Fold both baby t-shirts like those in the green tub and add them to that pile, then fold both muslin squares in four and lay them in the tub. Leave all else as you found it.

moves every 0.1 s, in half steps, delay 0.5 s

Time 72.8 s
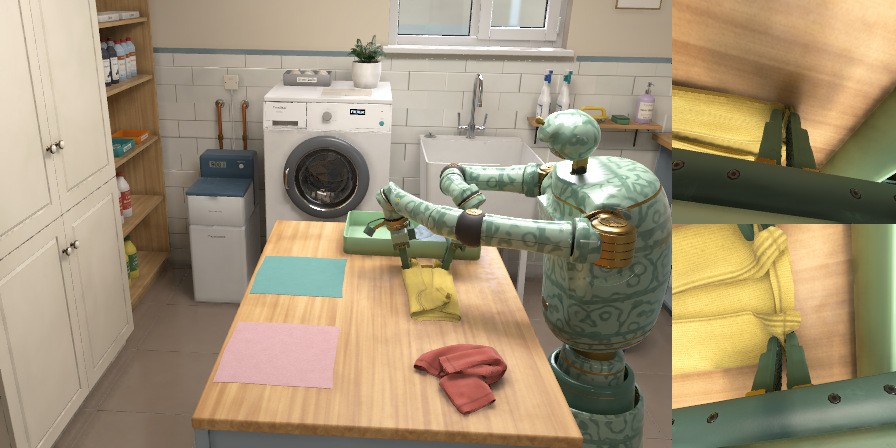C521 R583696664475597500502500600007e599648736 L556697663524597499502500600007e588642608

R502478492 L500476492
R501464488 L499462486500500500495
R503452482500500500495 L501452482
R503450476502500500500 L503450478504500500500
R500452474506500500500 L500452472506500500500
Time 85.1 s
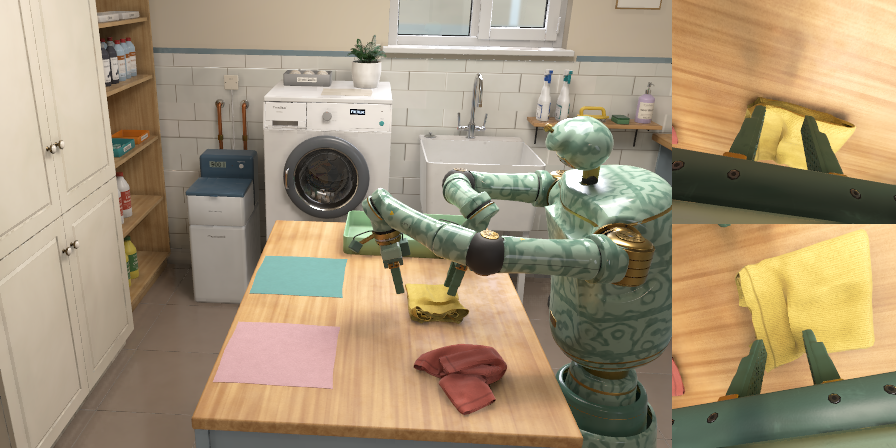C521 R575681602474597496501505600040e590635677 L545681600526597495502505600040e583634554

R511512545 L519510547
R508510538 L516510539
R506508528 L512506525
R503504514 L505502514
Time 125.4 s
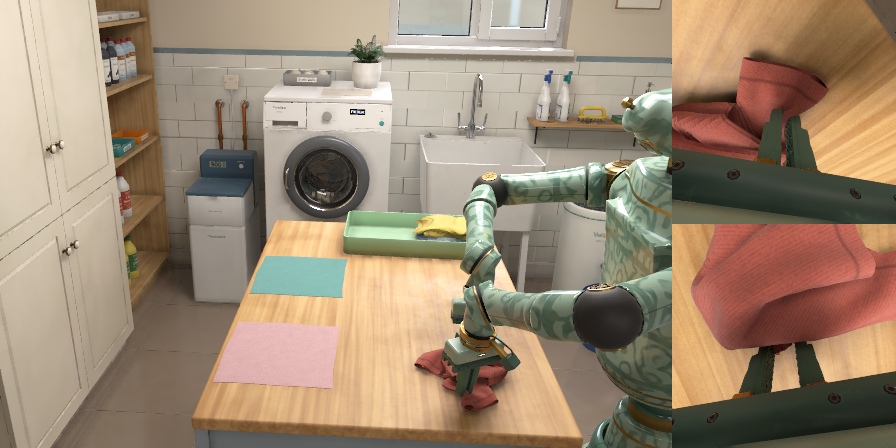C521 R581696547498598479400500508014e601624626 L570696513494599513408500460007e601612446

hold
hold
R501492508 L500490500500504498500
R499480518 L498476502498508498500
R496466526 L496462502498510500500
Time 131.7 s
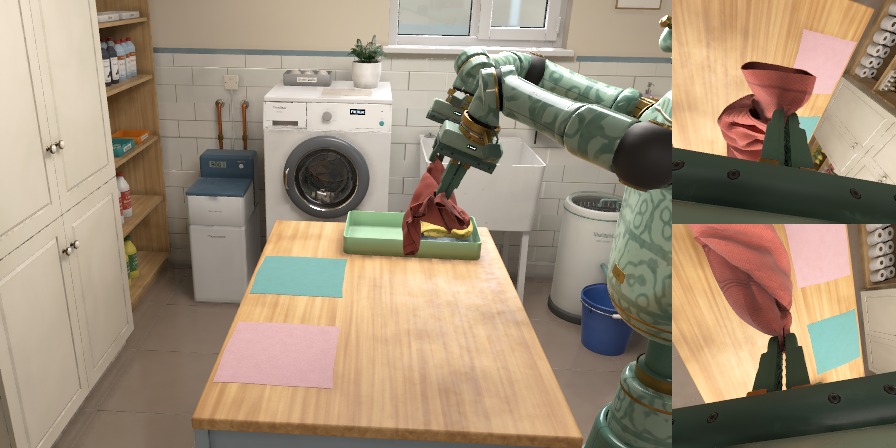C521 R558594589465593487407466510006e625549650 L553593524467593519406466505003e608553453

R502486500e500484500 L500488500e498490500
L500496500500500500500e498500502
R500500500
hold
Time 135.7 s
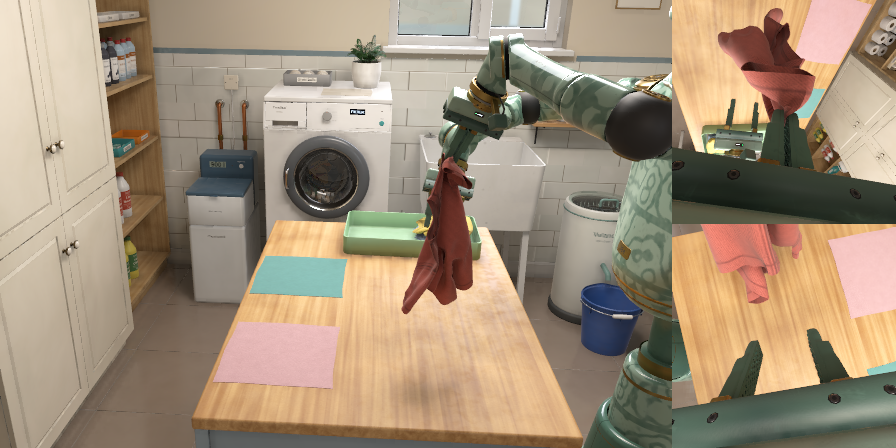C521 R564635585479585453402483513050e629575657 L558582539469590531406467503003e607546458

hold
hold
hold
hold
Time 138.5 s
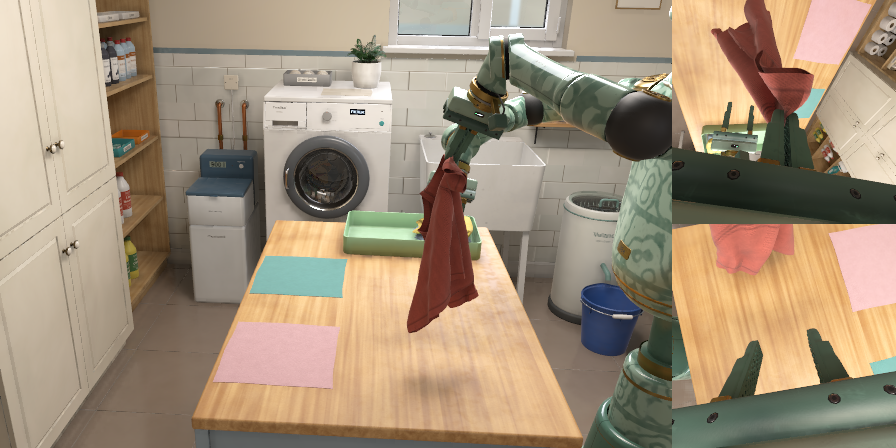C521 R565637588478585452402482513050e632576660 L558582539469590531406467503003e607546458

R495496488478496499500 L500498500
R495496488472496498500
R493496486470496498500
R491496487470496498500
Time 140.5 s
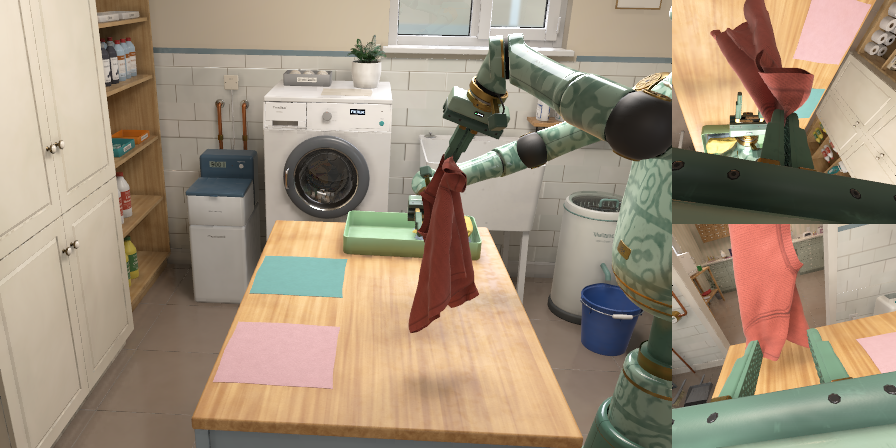C521 R558634576492518402400500508050e630602643 L558582539469590531406467503003e607546458

hold
hold
hold
hold
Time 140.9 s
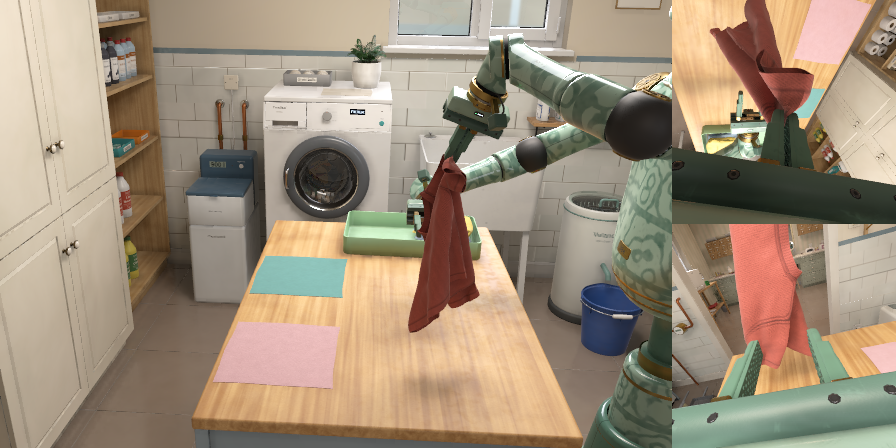C521 R558634575492513401400501508050e630603641 L558582539469590531406467503003e607546458

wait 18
L502498500498504502500
L502498500496510502500
L502500500496514502500
L500500500496518504500
L500498498496522504500
L502498498496522504500
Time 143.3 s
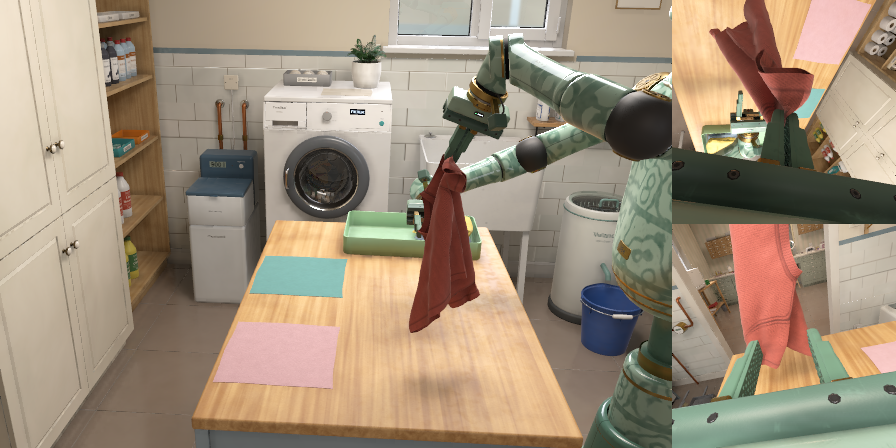C521 R558634575492513401400501508050e630603641 L558582539469590531406466504003e607546458

L502498500496520504500
L502498500494520504500
L502500500494520504500
L500500500496520504500
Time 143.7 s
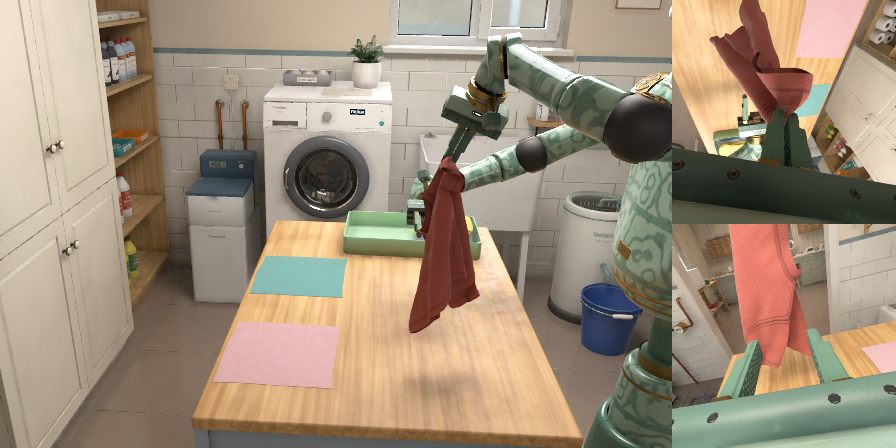C521 R558634575492513401400501508050e630603641 L557582538471590532408464518003e606547458

L500498498496522504500
L502498498496522504500
L502498500494520504500
L502498500494520504500
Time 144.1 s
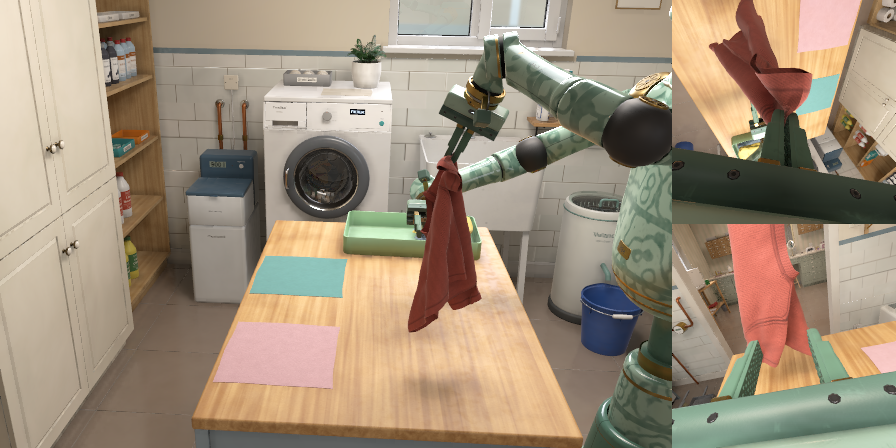C521 R558634575492513401400501508050e630603641 L558582538474591533413463533003e606548459

L502498500496522506500
L502500498496522504500
L500500498494520504500
L500498500494520504500
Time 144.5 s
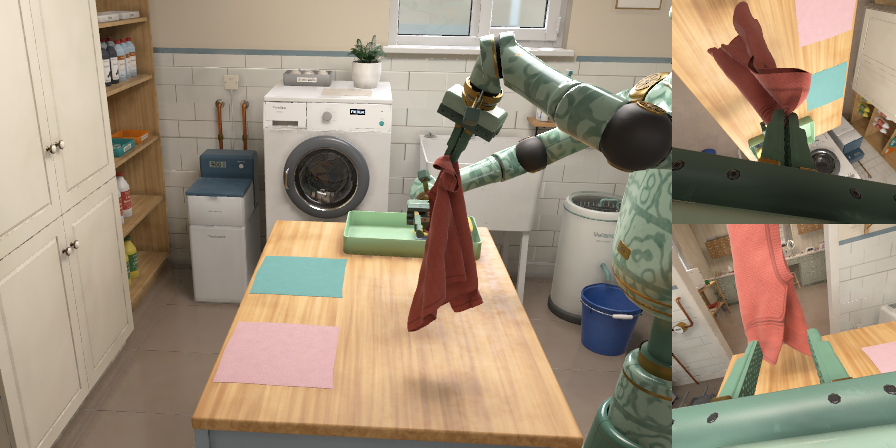C521 R558634575492513401400501508050e630603641 L558582538476591534421462548003e606550459

L502498500496520504500
L502498500496522504500
L502498498494522504500
L502500500494520504500
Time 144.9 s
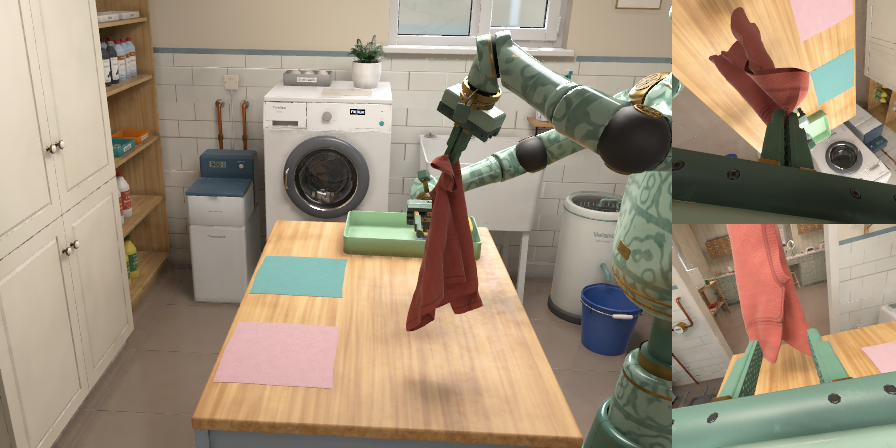C521 R558634575492513401400501508050e630603641 L557582538479592535433461563003e605551460

L500500500496520504500
L500498500496520504500
L502498498496520504500
L502498498494522504500
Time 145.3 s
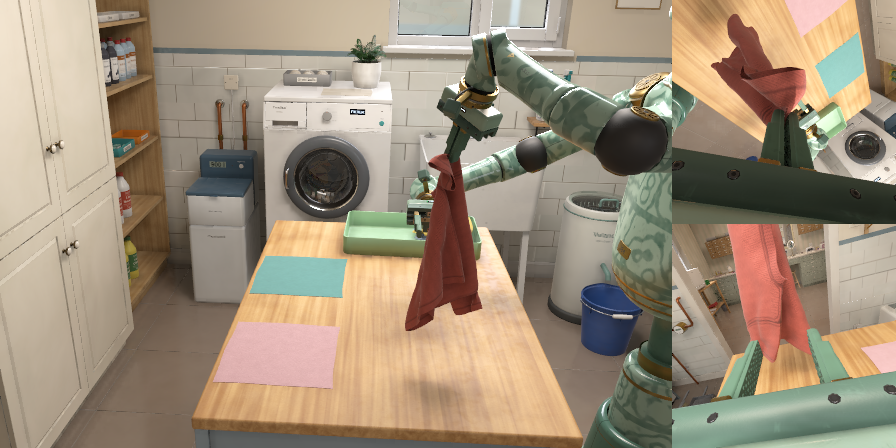C521 R558634575492513401400501508050e630603641 L558581538482592535444462573003e605552461

L502498500494522504500
L502498500496520504500
L500498500496520504500
L500498498496520506500
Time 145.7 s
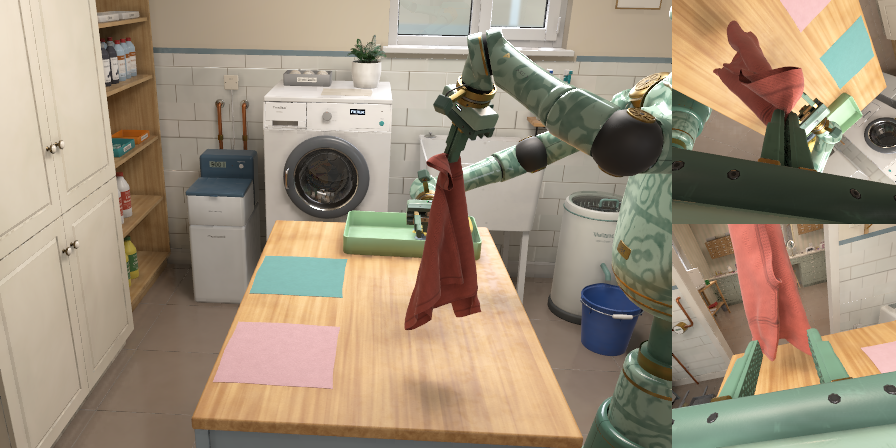C521 R558634575492513401400501508050e630603641 L558581538485593534457462582003e604553462

L502500498494520506500
L502500500494522504500
L502498500494522504500
L502498500496520504500
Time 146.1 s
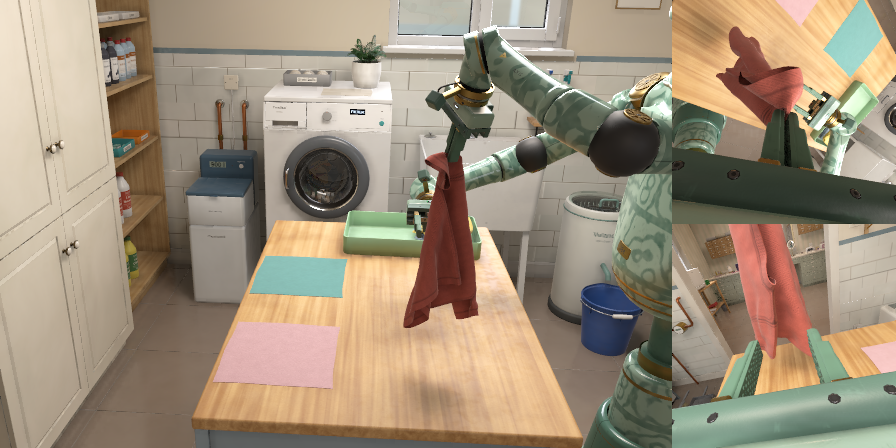C521 R558634575492513401400501508050e630603641 L557581538488594533474465590003e604553464

L502500500496520504500
L502500500496520504500
L500498498496516504500
L500498498496512502500
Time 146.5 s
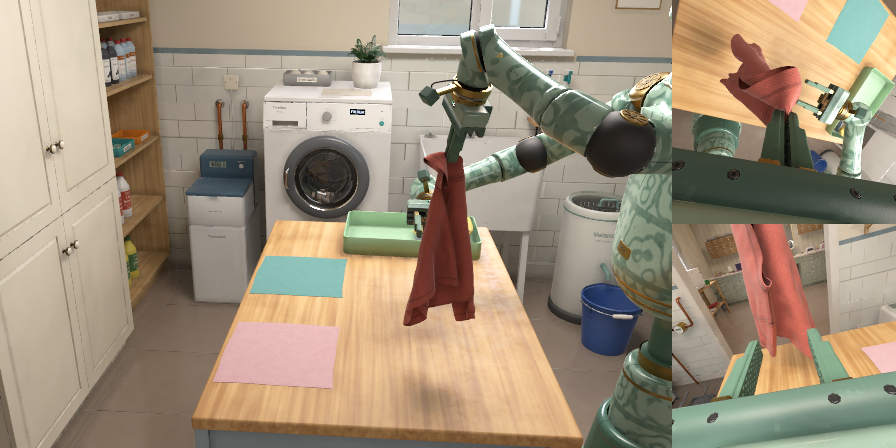C521 R558634575492513401400501508050e630603641 L557581537489594532488467594003e603554465

hold
hold
hold
hold
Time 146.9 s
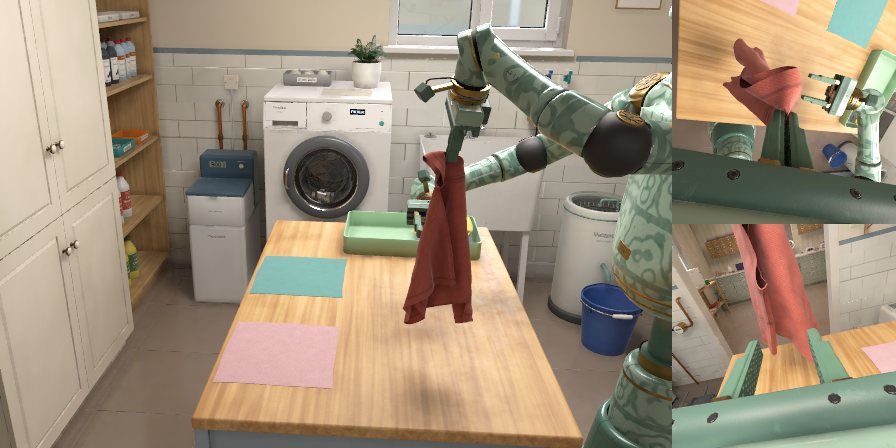C521 R558634575492513401400501508050e630603641 L557581537491595530503470595003e603554467

hold
hold
hold
hold
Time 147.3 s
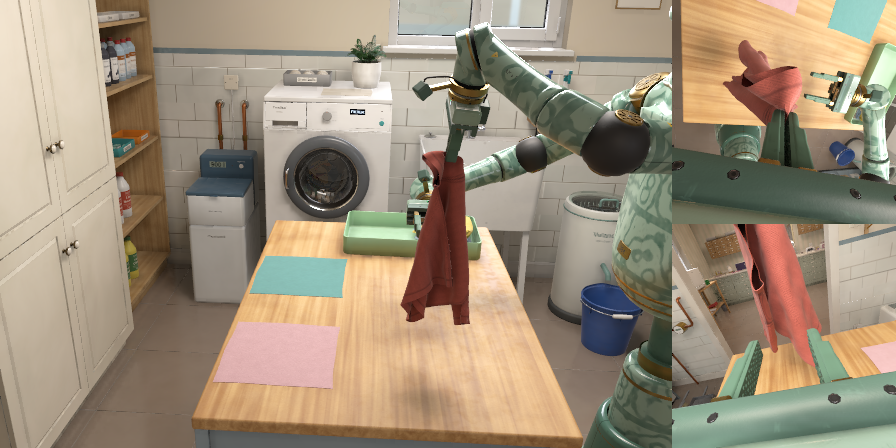C521 R558634575492513401400501508050e630603641 L557581537492595530505471595003e603554467

hold
hold
hold
hold
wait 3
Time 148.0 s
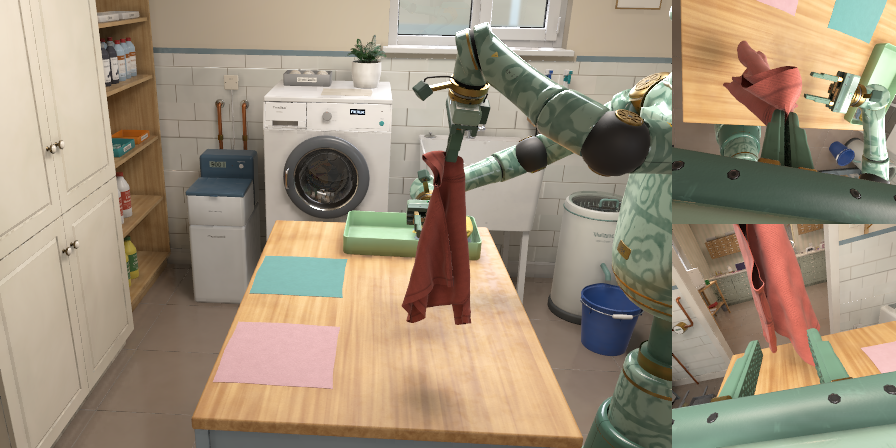C521 R558634575492513401400501508050e630603641 L557581537492595530505471595003e603554467

hold
hold
hold
R503504490500500500492
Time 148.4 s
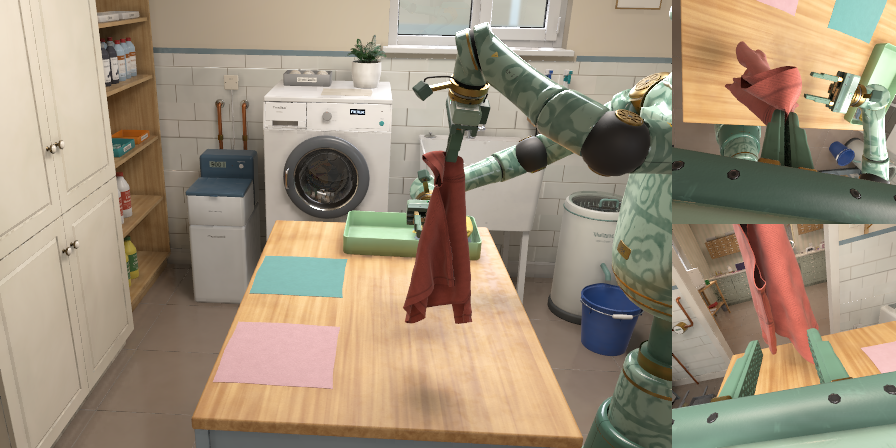C521 R558634575492513401400501508050e630603641 L557581537492595530505471595003e603554467

R507508480
R510512469
R514516461500502500500
R515520457
R515518459500502500500
R515518457
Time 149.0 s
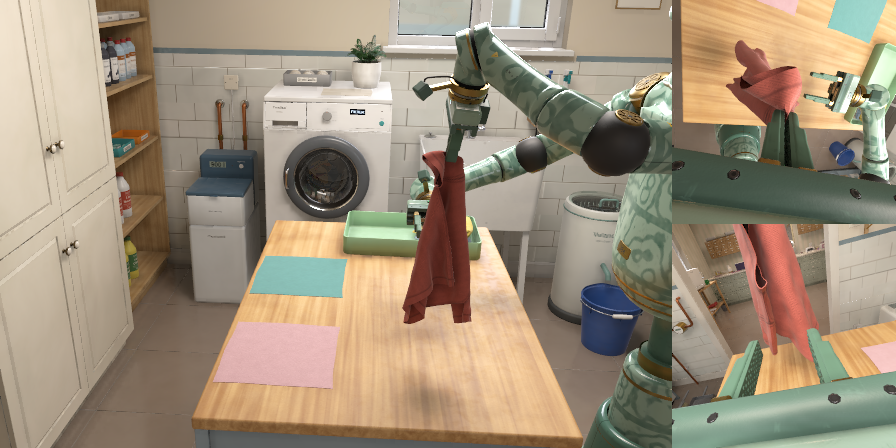C521 R558635573492513401400501508042e630604640 L557581537492595530505471595003e603554467

R515518457500502500500
R515520459
R513516459500502500500
R512514467
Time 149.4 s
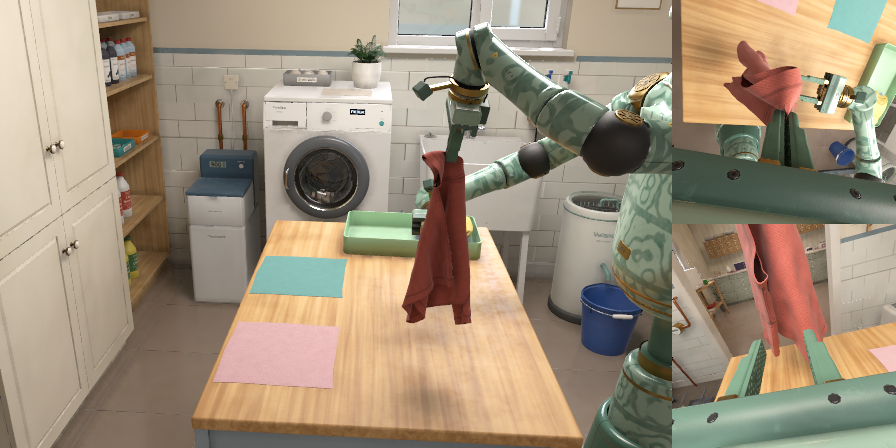C521 R561639565491513401400501509042e632608638 L557581537492595530505471595003e603554467

R509510477
R505504490
hold
R502500500
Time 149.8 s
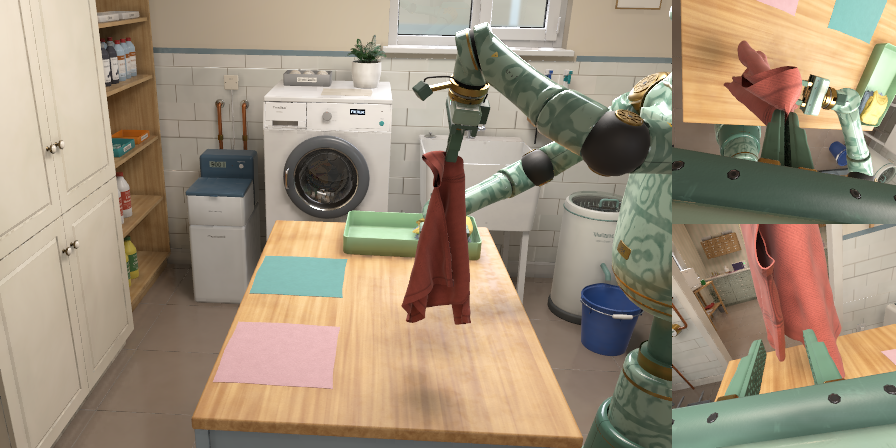C521 R564644554490513401401501510042e633612634 L557581537492595530505471595003e603554467

hold
R500500498
R499500492
R499502482
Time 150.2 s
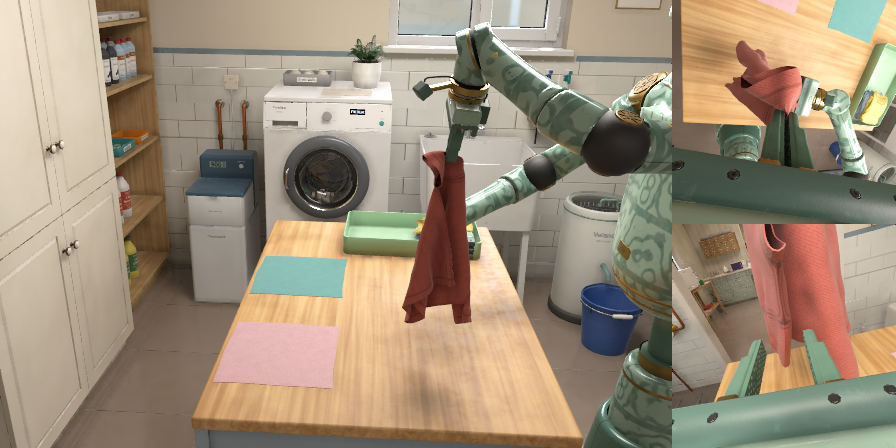C521 R566645551490513401401501511042e633613633 L557581537492595530505471595003e603554467

R498504472
R496506464
R495506460
R496506462
R498504470
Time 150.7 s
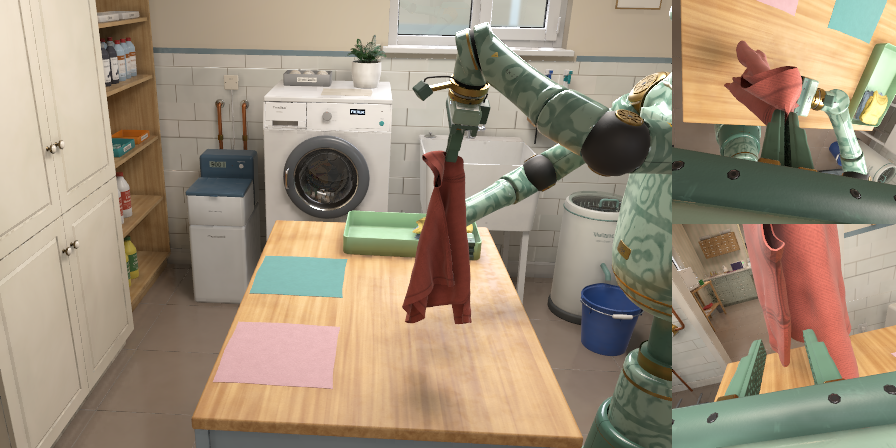C521 R565645550490513401401501510042e633613631 L557581537492595530505471595003e603554467

R499502478
R499502490
hold
hold
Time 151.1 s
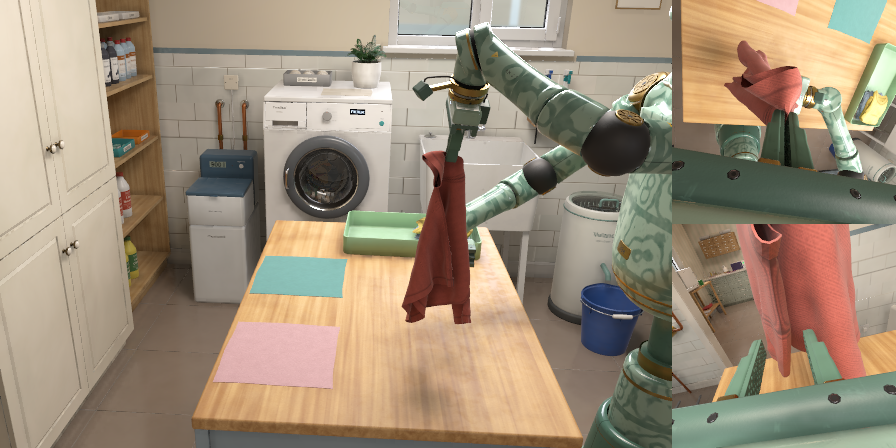C521 R564647542490513401401501510042e631614624 L557581537492595530505471595003e603554467

hold
hold
R500498500500502500460
R500498500500502500460
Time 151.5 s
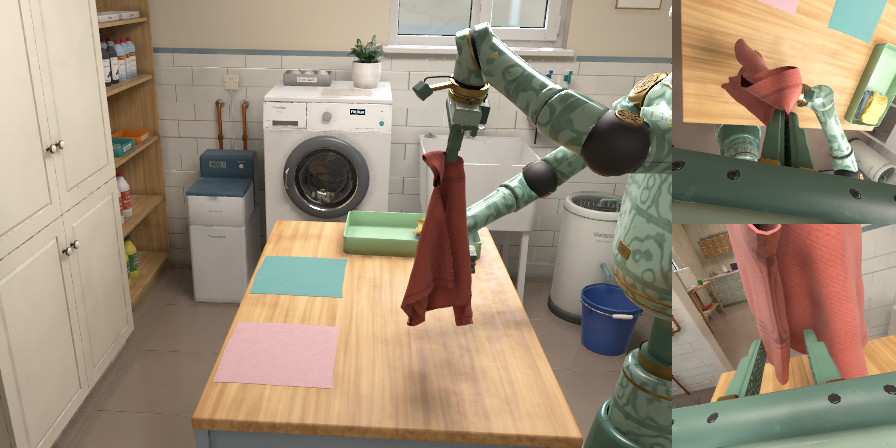C521 R564648538490513401401501510042e630614622 L557581537492595530505471595003e603554467

R502500500500500500490
R502500500500500500495
hold
hold
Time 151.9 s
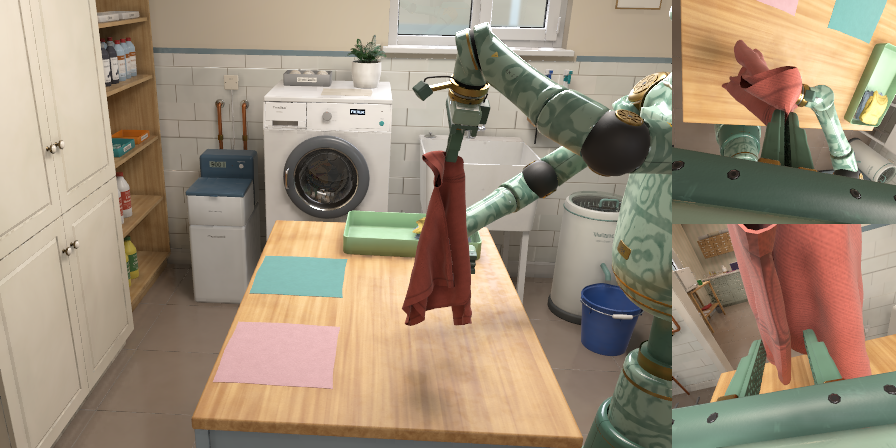C521 R564648538490513401401501511039e630614622 L557581537492595530505471595003e603554467

hold
hold
hold
hold
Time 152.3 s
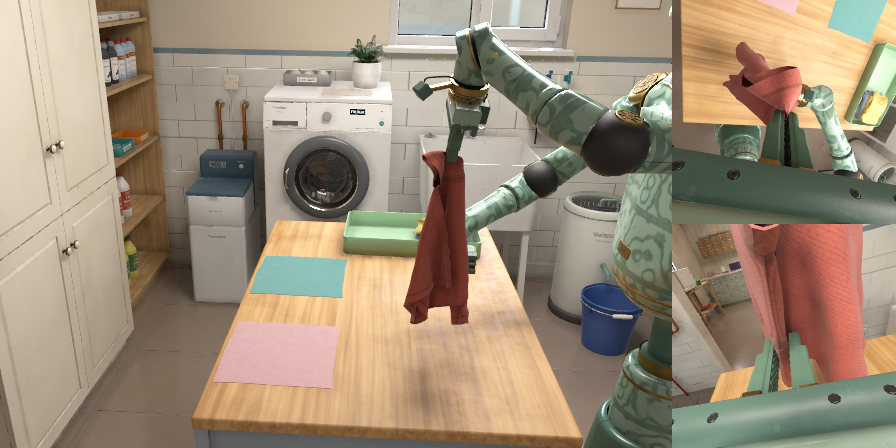C521 R564648538489514402401501511002e631614622 L557581537492595530505471595003e603554467

hold
hold
hold
hold
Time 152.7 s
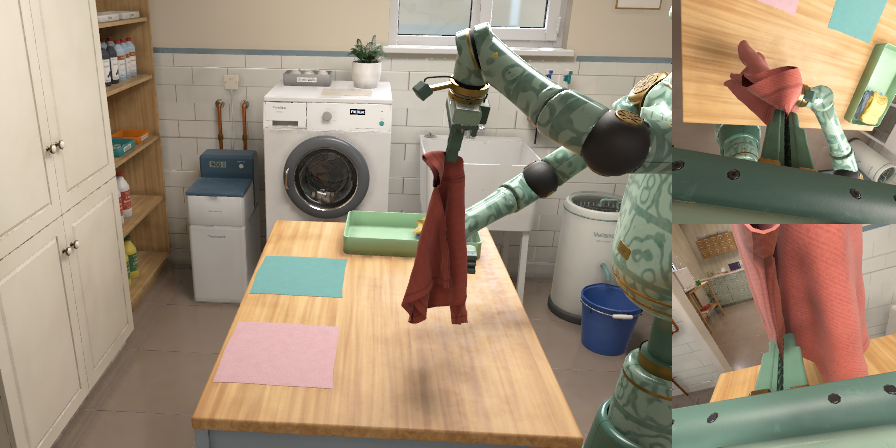C521 R564648538489513402401501511002e631614622 L557581537492595530505471595003e603554467

hold
hold
hold
hold
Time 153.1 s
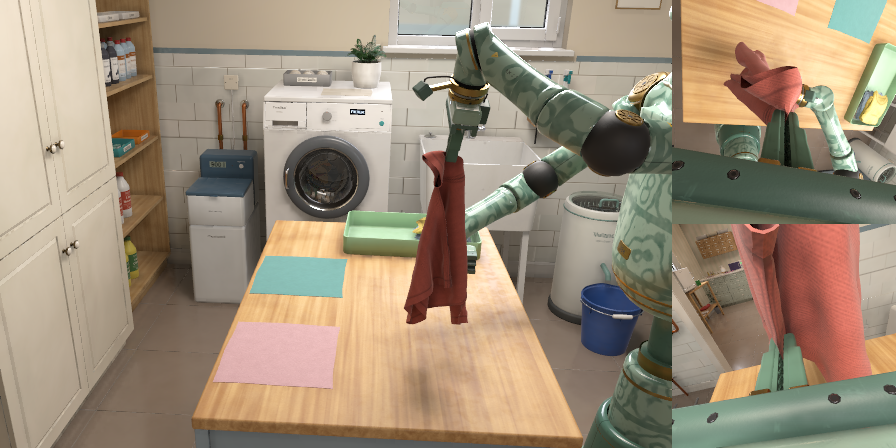C521 R564648538489514402401501511002e631614622 L557581537492595530505471595003e603554467

hold
hold
hold
hold
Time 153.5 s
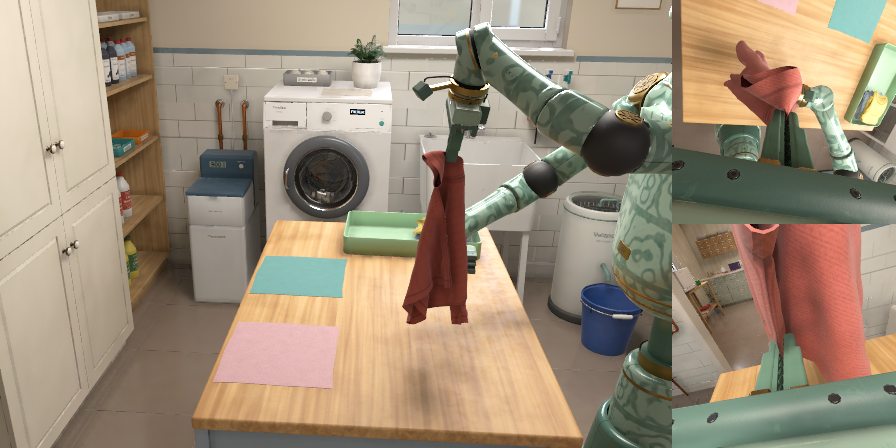C521 R564648538489514402401501511002e631614622 L557581537492595530505471595003e603554467

hold
R506498498502502496500 L496500500
R514496497503504490500 L490502503498502502500
R522494497507508486500e510496537 L486504503496502502500
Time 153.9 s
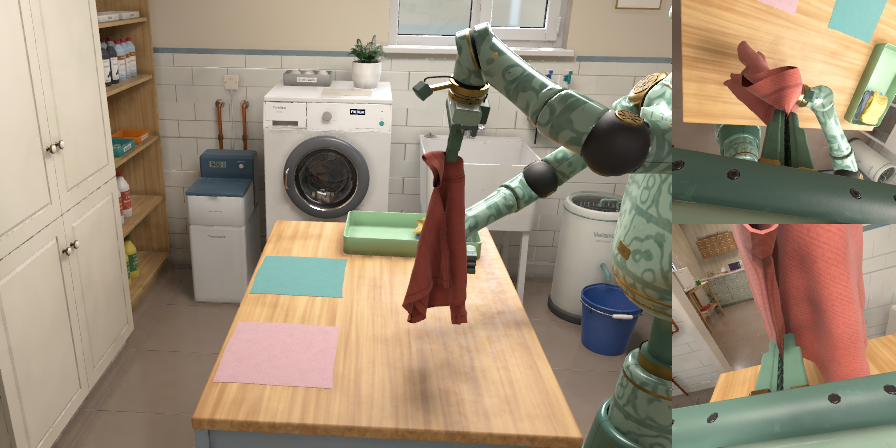C521 R564648538489513402401501511002e631614622 L557581537492595530505471595003e603554467

R526492496507512482500 L482506503494500504500
R528490496507512478500 L480506503494498504500
R528490496507512478500 L480508503494500504500
R528490496509512479500 L478508501494500504500
R528490496509510477500 L480508501496500504500
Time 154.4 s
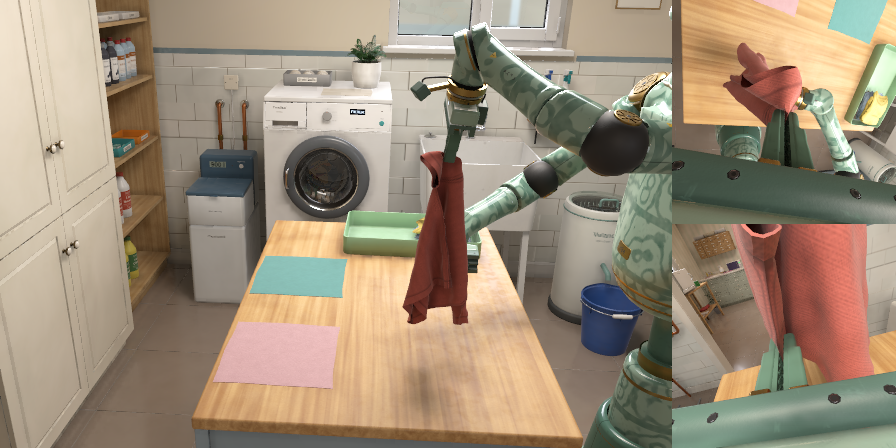C521 R566647537486517402401507515002e632614627 L555582538492595528506472596003e602554469

R526488496507510478500 L480508501496500504500
R526488496507512478500 L482510501494500504500
R526488496509512477500 L482512501494498504500
R526488496509510477500 L480512499494498504500
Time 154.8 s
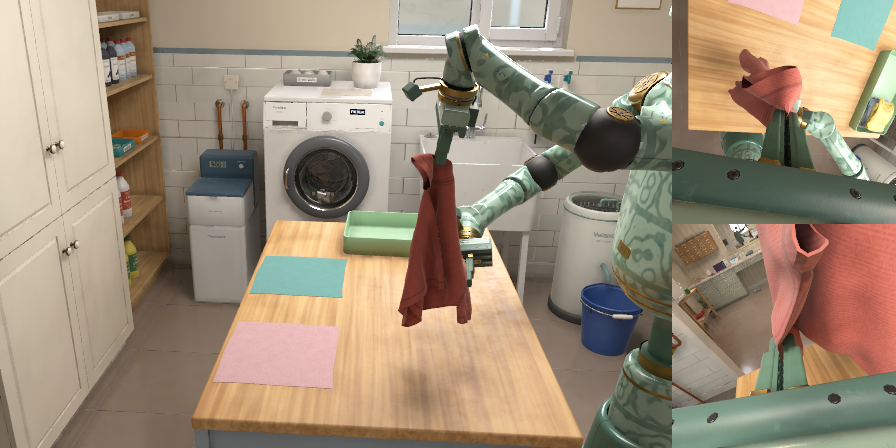C521 R571645537481524405405520524002e634611636 L551584538489596525506476597003e601554473

R526486496509510477500 L482512499494500502500
R526484496508512475500 L482512499494500502500
R526486498508512475500 L484512501496500504500
R524486498509512477500 L486514501496500504500
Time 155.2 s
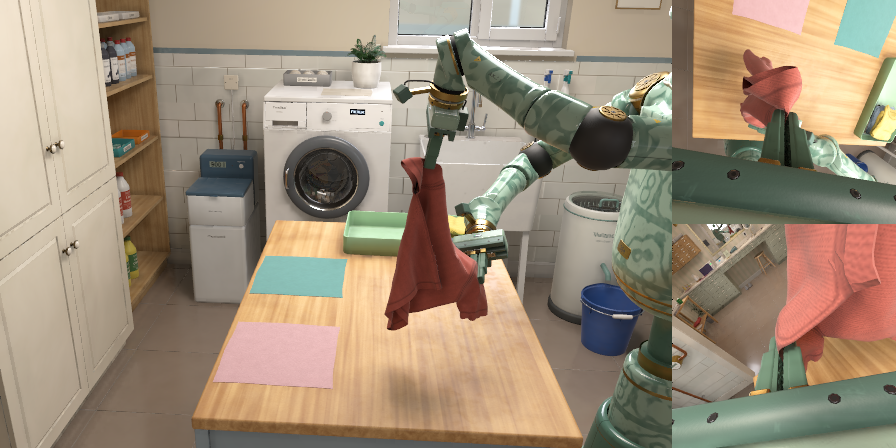C521 R577643536477533408412534534002e630602642 L547586538486597521507480598003e601555477

R522484499509512477500 L484516499494500504500
R520484499509512477500 L484516499494500504500
R520482499509512477500 L486518501494500504500
R520482499509512477500 L488518501494500504500
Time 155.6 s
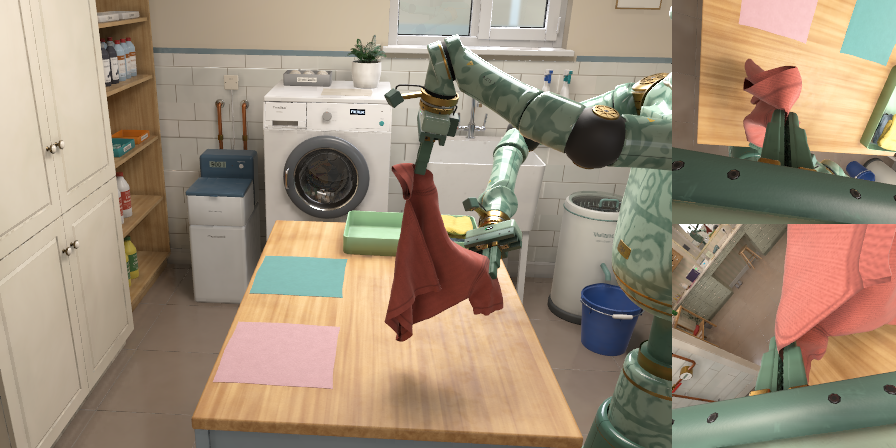C521 R582640535476542413422546544002e620582642 L542589538485597517507484598003e600555481

R520480497511512477500 L488518501494500504500
R520480497509510479500 L490518501
R518478497509512479500 L490520499496498504500
R516478499509512477500 L490520501494500504500
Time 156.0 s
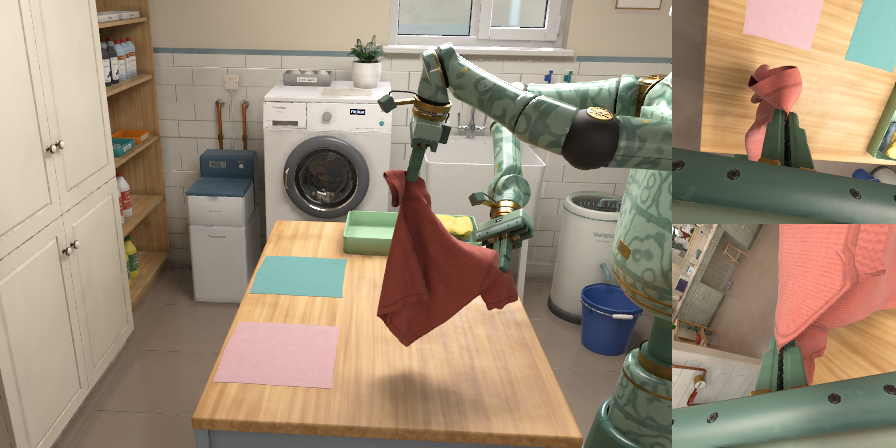C521 R587636535475551417436555553002e614562635 L539593538482597513507488599003e600557484

R516478499509512477500 L492520501494500504500
R514476497509512477500 L492522501494500504500
R514476497509512477500 L494522498494500504500
R514476497509512479500 L494522498494500502500
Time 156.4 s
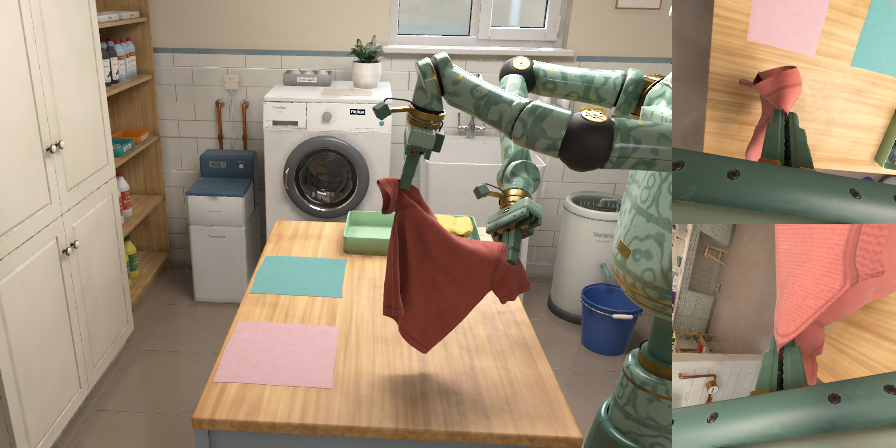C521 R591631534477560424453562563002e612548628 L536598538479597509507492599003e600559487

R512476497509512479500 L496522500494500502500
R510474499509512477500 L496522500494500504500
R508474499507512478500 L498522500496500504500
R508474497507512480500 L498524498496498504500
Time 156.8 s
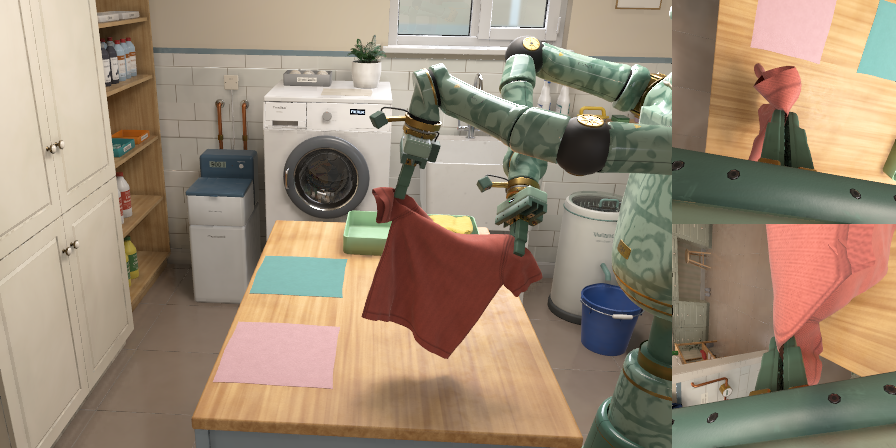C521 R594626534481568429468564570002e614536622 L534602539477597506507496600003e600561489

R508474497509512479500 L498524498494498504500
R508476497509512477500 L498522498494500502500
R506480500507510482500 L500518498496500502500
R504484500503506488500 L500514500496500502500
